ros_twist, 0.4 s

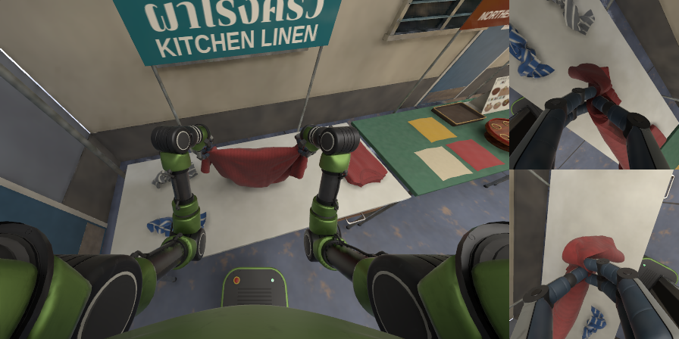R 561 -196 1252, 33 -5 -94, -81 -53 -26, 0, tips 0 -18 142, 12 -6 142, -12 -7 143. L 563 194 1252, 33 4 -94, 81 -53 25, 0, tips 0 6 144, 12 -5 148, -12 -11 144. Base. Head 0 55. Camera 107 2 1772, 57 0 -82, 0 -100 0

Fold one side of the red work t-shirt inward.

right_twist: {linear: {x: 0.002, y: 0.000, z: -0.001}, angular: {x: 0.00, y: 0.00, z: 0.00}}
right_gripper: {position: 0.000}
right_thumb: {thumb_x: 0.000, thumb_y: 0.000, thumb_z: 0.000}
right_index: {index_x: 0.000, index_y: 0.000, index_z: 0.000}
right_middle: {middle_x: 0.000, middle_y: 0.000, middle_z: 0.000}
left_twist: {linear: {x: 0.002, y: 0.000, z: -0.001}, angular: {x: 0.00, y: 0.00, z: 0.00}}
left_gripper: {position: 0.000}
left_thumb: {thumb_x: 0.000, thumb_y: 0.000, thumb_z: 0.000}
left_index: {index_x: 0.000, index_y: 0.000, index_z: 0.000}
left_middle: {middle_x: 0.000, middle_y: 0.000, middle_z: 0.000}
cmd_vel: {linear: {x: -0.202, y: -0.178}, angular: {z: 0.152}}
head: {pan: 0.00, tilt: 0.00}
